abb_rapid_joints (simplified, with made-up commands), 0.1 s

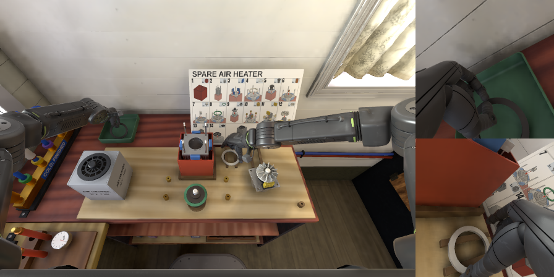R joints 87 38 -124 101 49 -23 48, 498 -90 852, -4 3 -100, 71 71 0, 58, tips 13 -9 104, 13 86 105, 5 37 63, -9 34 56, -18 32 51. L joints 79 42 -119 53 75 -25 52, 661 396 837, 2 -5 -100, -95 -30 0, 0, tips 15 -30 90, 16 -45 92, 5 -38 54, -9 -36 47, -18 -35 43. Torso joints 769. Base. Head 0 53. Camera 129 1 1431, 60 0 -80, 0 -100 0
T_ROB_R: MoveAbsJ [87.0,38.3,-124.1,101.5,49.2,-22.6,47.6], v10, fine, tool0;
T_ROB_R: g_MoveTo 57.6;
T_ROB_R: Set_thumb [12.8,-8.9,103.7];
T_ROB_R: Set_index [12.8,85.7,104.9];
T_ROB_R: Set_middle [5.4,36.9,62.6];
T_ROB_R: Set_ring [-8.6,33.5,55.7];
T_ROB_R: Set_little [-18.1,32.5,50.5];
T_ROB_L: MoveAbsJ [78.9,41.6,-118.6,52.7,74.7,-24.5,52.0], v10, fine, tool0;
T_ROB_L: g_MoveTo 0.0;
T_ROB_L: Set_thumb [14.9,-30.2,90.1];
T_ROB_L: Set_index [16.5,-44.9,92.4];
T_ROB_L: Set_middle [5.1,-38.1,53.5];
T_ROB_L: Set_ring [-8.9,-35.5,47.4];
T_ROB_L: Set_little [-18.5,-35.4,42.9];
Set_torso [769.1];
Set_base [0.0,0.0,0.0];
Set_head [0.0,52.6];

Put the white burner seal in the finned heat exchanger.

T_ROB_R: MoveAbsJ [84.1,38.0,-123.1,99.7,46.7,-22.2,48.2], v150, fine, tool0;
T_ROB_R: g_MoveTo 57.3;
T_ROB_R: Set_thumb [12.7,-9.1,104.1];
T_ROB_R: Set_index [12.8,87.7,104.2];
T_ROB_R: Set_middle [5.4,36.9,62.5];
T_ROB_R: Set_ring [-8.7,33.5,55.7];
T_ROB_R: Set_little [-17.6,32.5,51.0];
T_ROB_L: MoveAbsJ [73.7,37.1,-115.8,42.5,82.1,-22.5,42.9], v500, fine, tool0;
T_ROB_L: Set_thumb [15.6,-34.7,87.9];
T_ROB_L: Set_index [17.0,-40.3,89.6];
T_ROB_L: Set_middle [5.2,-38.1,53.4];
T_ROB_L: Set_ring [-9.1,-35.6,47.2];
T_ROB_L: Set_little [-18.1,-35.4,42.7];
Set_base [-0.1,0.0,0.0];
